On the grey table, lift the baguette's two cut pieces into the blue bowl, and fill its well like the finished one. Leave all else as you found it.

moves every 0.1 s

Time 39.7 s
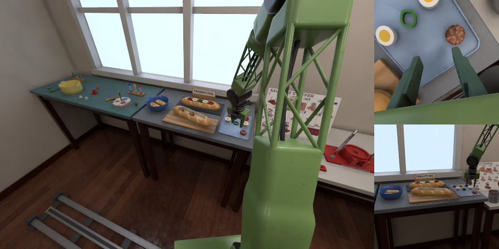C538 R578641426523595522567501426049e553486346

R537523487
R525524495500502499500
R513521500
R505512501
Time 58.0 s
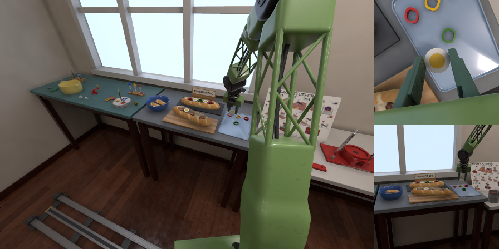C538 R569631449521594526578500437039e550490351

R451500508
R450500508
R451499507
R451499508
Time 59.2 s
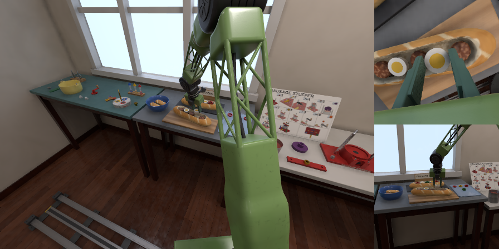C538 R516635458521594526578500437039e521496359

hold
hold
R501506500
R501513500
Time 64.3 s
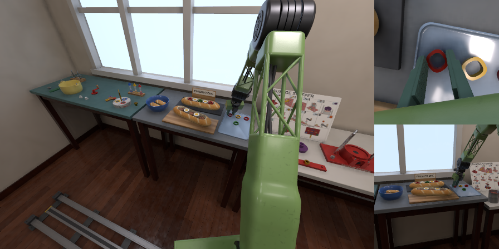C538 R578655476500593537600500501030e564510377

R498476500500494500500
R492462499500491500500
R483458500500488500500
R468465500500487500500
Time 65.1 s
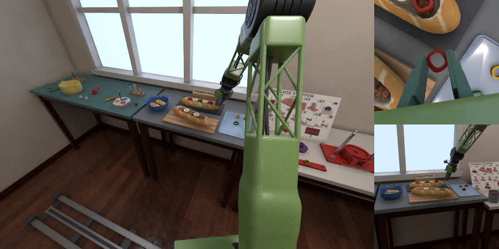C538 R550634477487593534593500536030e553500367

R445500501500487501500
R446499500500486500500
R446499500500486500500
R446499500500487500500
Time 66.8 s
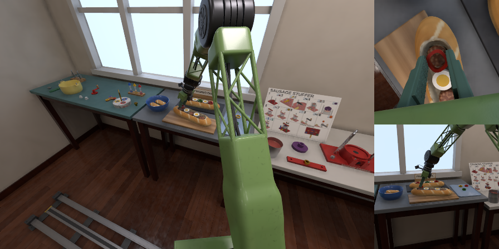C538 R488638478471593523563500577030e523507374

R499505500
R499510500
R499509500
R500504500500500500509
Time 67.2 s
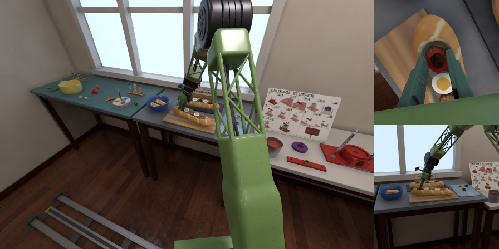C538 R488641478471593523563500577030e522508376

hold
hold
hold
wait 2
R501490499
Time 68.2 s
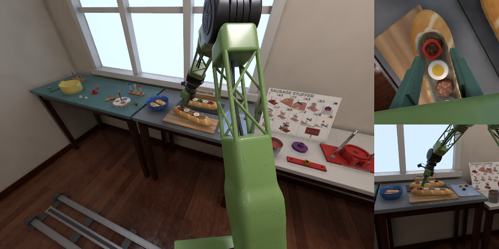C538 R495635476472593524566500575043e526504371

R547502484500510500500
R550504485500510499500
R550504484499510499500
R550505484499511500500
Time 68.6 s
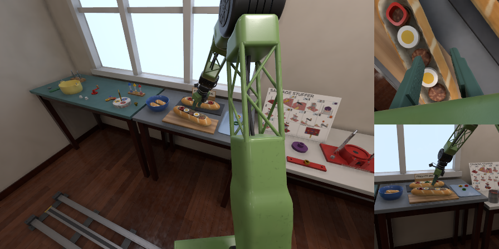C538 R516636469477593527577500564043e536499366

R551504484500511500500
R550504483500510499500
R550505483499510499500
R551505484499511499500
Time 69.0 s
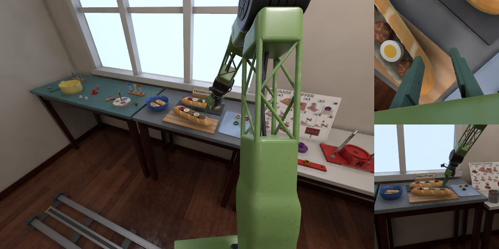C538 R535638462481593530585500552043e547496361

R550503484499511499500
R550504483499510499500
R551505484500510500500
R550506484500511500500
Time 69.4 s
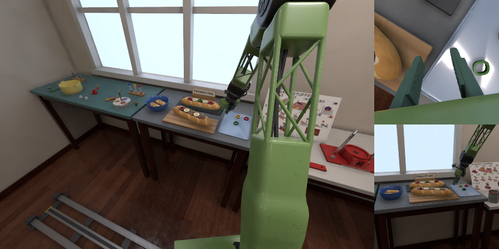C538 R560640454487594533593501536043e557494357

R549507485499511499500
R546515488499510499500
R540523494499510499500
R524526500499508499500
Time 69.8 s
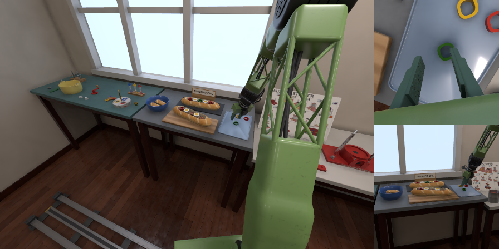C538 R580646449493594533598500521043e567496358

R509522504500505500500
R502513503
hold
hold
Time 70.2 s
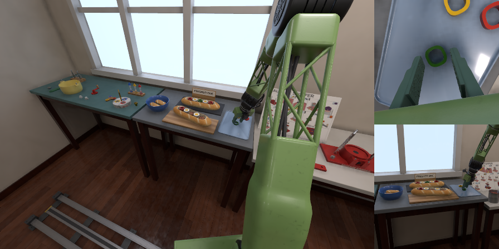C538 R583652450494594534599501516043e569499363

hold
hold
hold
R499500500
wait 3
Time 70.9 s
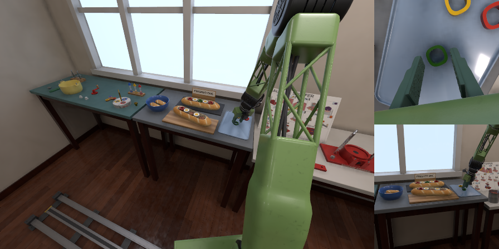C538 R582652450494594534599500516043e569499363

R499505503
R499509504
R499508504
R499503502
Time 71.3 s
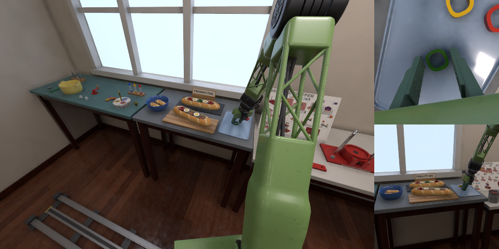C538 R582655451494594534599500516043e569501365

R500502501
hold
hold
R500500500500500500486
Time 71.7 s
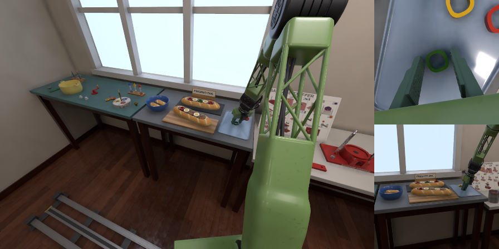C538 R582655451494594534599500516043e569501366

hold
hold
hold
hold
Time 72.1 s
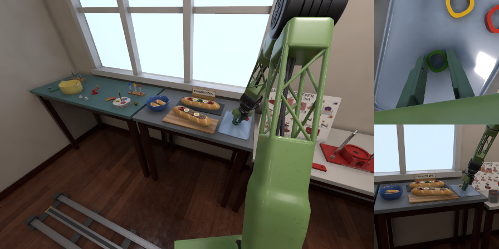C538 R582655451494594534599500516032e569501366

hold
R499488499500498500500
R498475499500494500500
R492462500500491500500
R483458504500489500500
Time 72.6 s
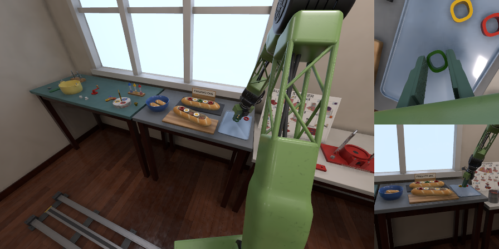C538 R581648451492594533597500522031e568496359

R468464505500488500500
R456477508500487500500
R449490510500487500500
R447497509500488500500
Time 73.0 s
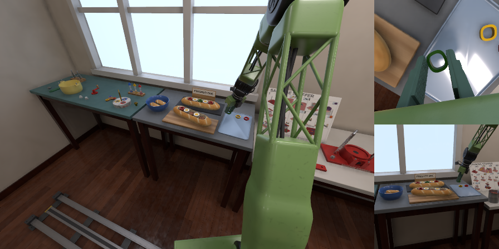C538 R566635454486594531592500540031e558492355

R447500509500488500500
R446500509500487500500
R446499508500487501500
R446499508500488501500
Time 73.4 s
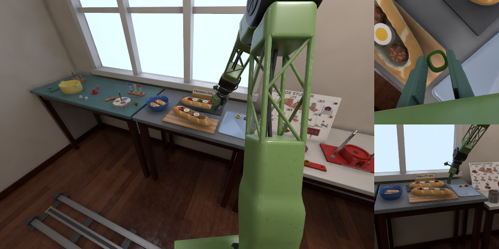C538 R539634458480594527581500559031e548494358

R447499509500488500500
R447500509500487500500
R447501509500487501500
R450502508500489501500
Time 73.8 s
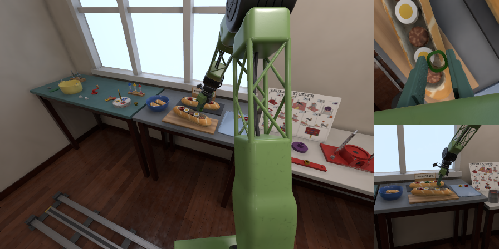C538 R516634462476594523568500573031e537497363

R462507506500493501500
R477512504501497500500
R490508502501499500500
R497502500
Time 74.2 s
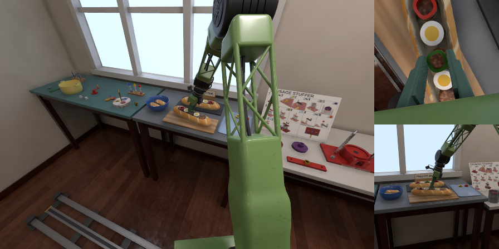C538 R504638464474594522563500578031e531500366

hold
hold
R500505500
R500510500
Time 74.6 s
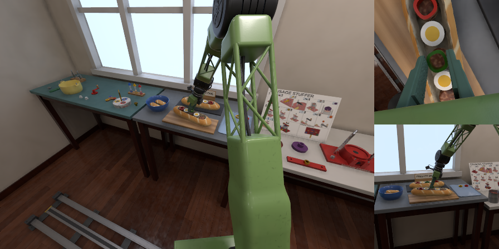C538 R504638465474594522563500578031e531500367

R500509500
R500504500500500500508
hold
hold
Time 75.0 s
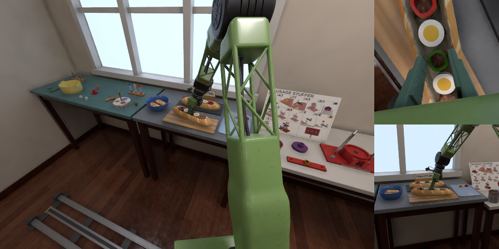C538 R504641465474594522563500577039e531501368

hold
hold
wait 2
R501490500
R504481500500501500504
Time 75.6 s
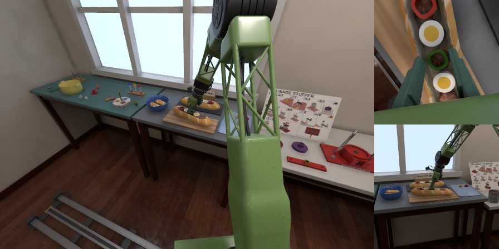C538 R505638464474594522563500577039e531500367

R516482500500507500500
R529490501500513500500
R541497501500520500500
R549502500500525500500
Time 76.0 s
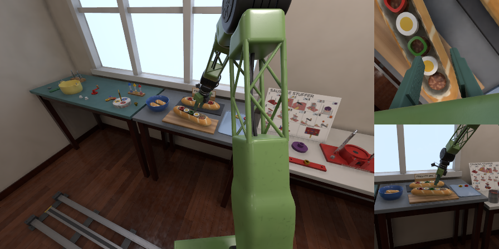C538 R519635465480594527580500560043e536497363

R553505500500527500500
R553504500500527500500
R553504500500527500500
R554505500500528499500
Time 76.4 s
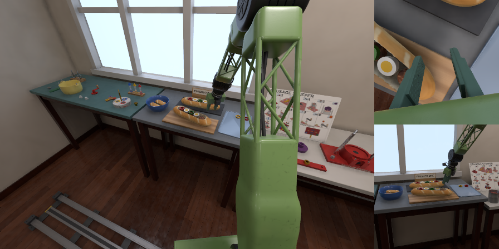C538 R542637464492594533597501523043e544496361

R552504499500527499500
R551504499500526500500
R552504498500526500500
R551504498500526499500
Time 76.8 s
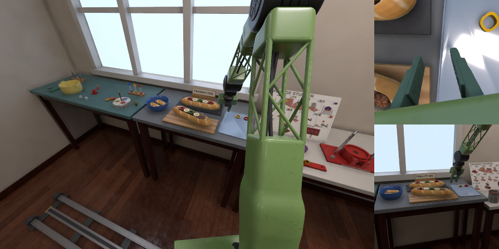C538 R565638463505594534599501483043e552496362

R551504498500527499500
R553505499500527499500
R553506498500527499500
R552508498500528500500
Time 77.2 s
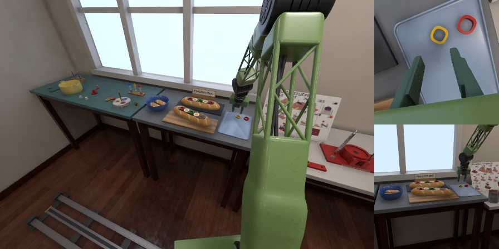C538 R588641462519594529584500445043e560498364

R549515500500528500500
R545522501500527499500
R532524502500521499500
R517521503500514500500
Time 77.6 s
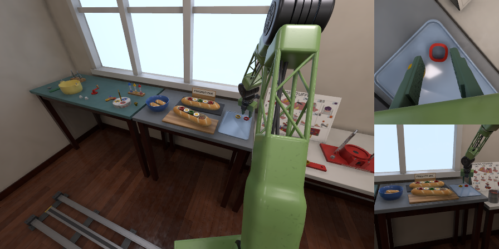C538 R605650463527594521560500420043e568505371

R506514502500507500500
R502505501
hold
hold
hold
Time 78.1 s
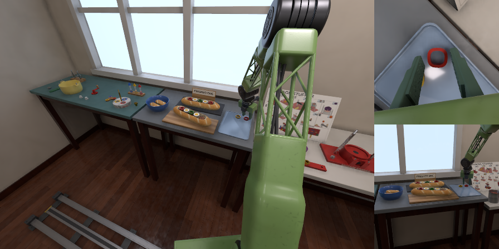C538 R606652463528594520556500417043e569508374

hold
R501505500
R502510501
R501509501
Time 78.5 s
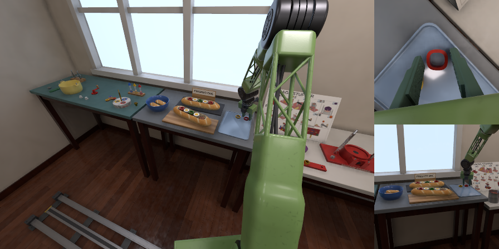C538 R606655463528594519556500417043e570509375

R500504500
R500500500
hold
R500500500500500500486
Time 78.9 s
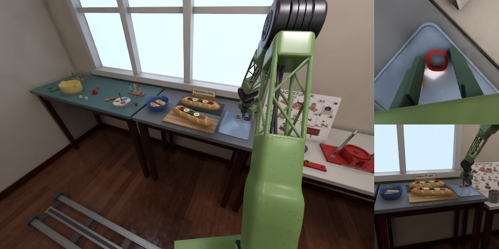C538 R606655463528594520556500417043e570510376

hold
hold
hold
hold
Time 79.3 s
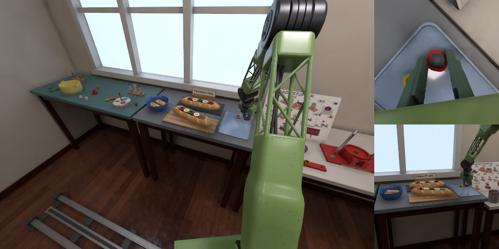C538 R606655463528594520556500417031e570510376

hold
R500489501500494500500
R499477501500487500500
R495468500500483500500
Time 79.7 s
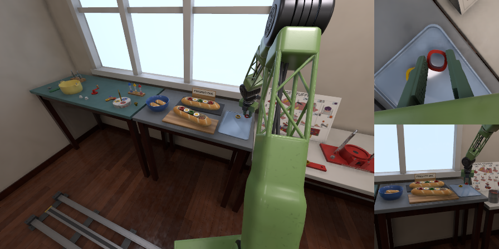C538 R606649464525594523567500425031e570507373

R490467501500480500500
R481468499500477500500
R470472496500475500500
R461483495500475500500
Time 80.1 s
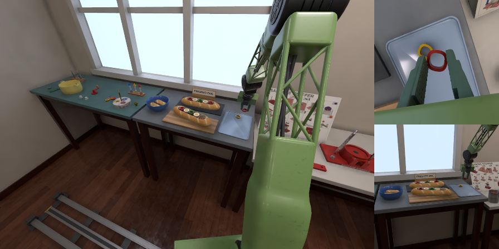C538 R595636463516594530588500453031e567498362

R457492495500475500500
R455498495500475500500
R454499493500475500500
R454499493500474500500
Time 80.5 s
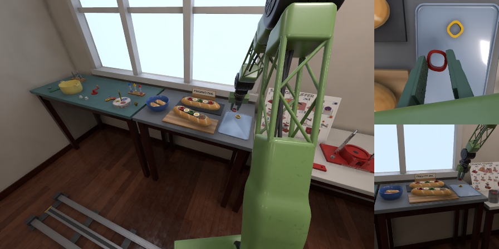C538 R575634460504594534599499489031e560494358

R454500493499474501500
R454499493499475501500
R454499492500475500500
R454500492500474500500
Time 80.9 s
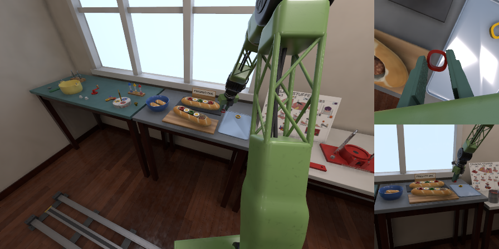C538 R555634457491594533596499527031e553492356

R455500492500474501500
R455500491500474501500
R455499491500475500500
R454500491500475500500
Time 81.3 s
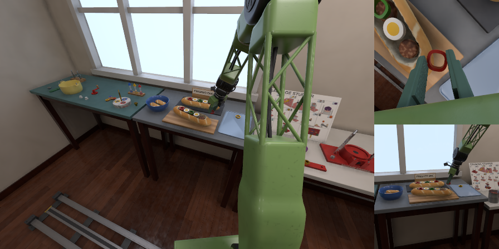C538 R535634454479594527579499561031e547492355

R455502491499475501500
R464507493499481501500
R477511496500491500500
R488509498
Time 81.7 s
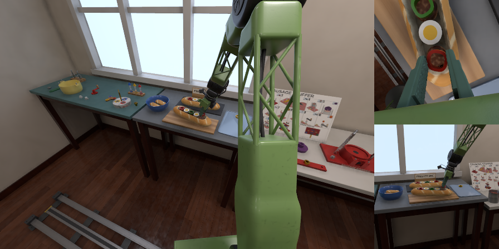C538 R522637451474594522563500578031e541493358

hold
hold
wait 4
R501501500
hold
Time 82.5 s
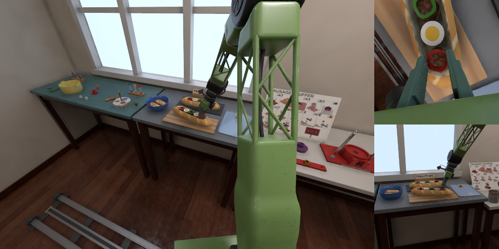C538 R521638451474594522563500577031e540494358

hold
hold
R500505500
R500510500
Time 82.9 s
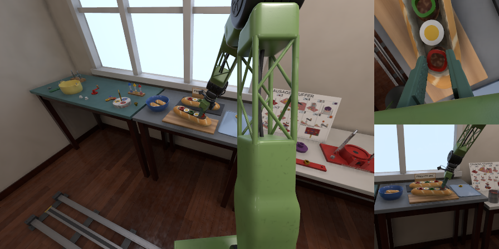C538 R521639451474594522563500577031e540494359

R499509500
R499504500500499500509
R500501500
hold
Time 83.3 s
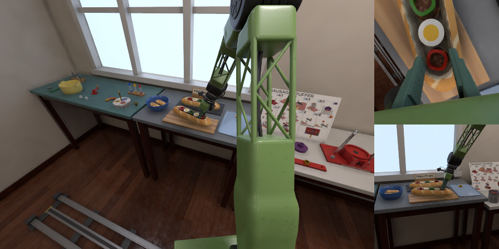C538 R521641451473594521563500578040e540495361

hold
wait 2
R500489499
R501477498500501500540
R505466491500500500540
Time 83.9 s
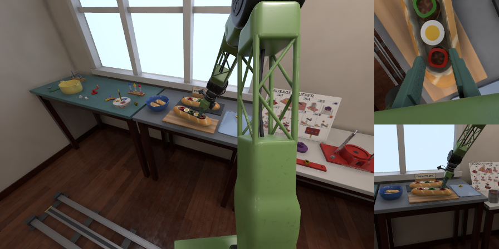C538 R521636451474594522563500578043e540493357

R509460484500500500540
R512457478500500500540
R513459477500500500536
R511469482
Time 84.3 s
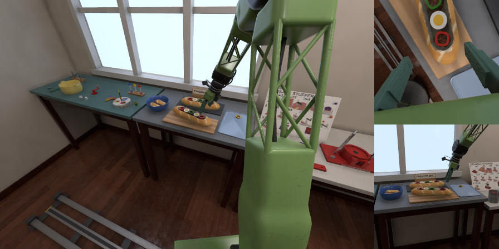C538 R526619442474594522563500578097e543484341

R507478487
R503490494
R501497498
hold
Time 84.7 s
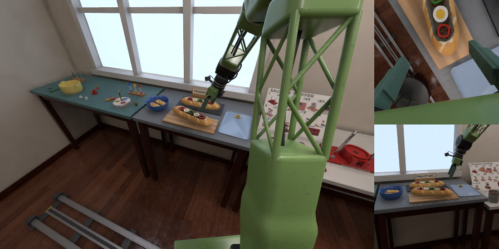C538 R528613438474594522563500578104e544481334

hold
hold
hold
hold
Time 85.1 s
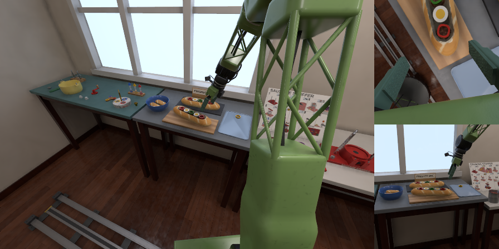C538 R528613439474594522563500578104e544481335

hold
hold
hold
hold
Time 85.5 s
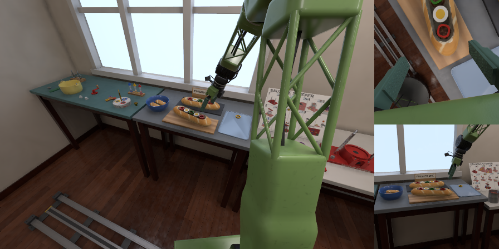C538 R528613439474594522563500578104e544481335

done
